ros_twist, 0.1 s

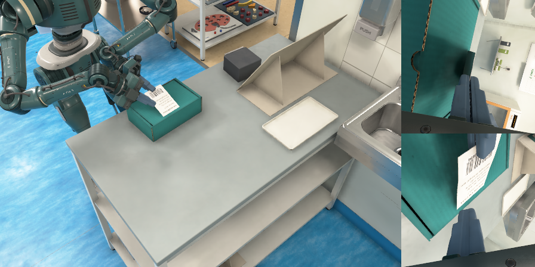R 562 -113 992, 50 54 -68, 11 74 66, 0. L 502 -50 981, 94 7 -34, 35 -6 94, 0. Base. Camera 1297 -778 1888, -42 54 -73, 79 61 -1

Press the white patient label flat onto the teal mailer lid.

right_twist: {linear: {x: 0.013, y: 0.028, z: -0.024}, angular: {x: 0.00, y: 0.00, z: 0.00}}
right_gripper: {position: 0.000}
left_twist: {linear: {x: -0.023, y: 0.003, z: -0.054}, angular: {x: 0.00, y: 0.00, z: 0.00}}
left_gripper: {position: 0.000}
cmd_vel: {linear: {x: 0.000, y: 0.000}, angular: {z: 0.00}}
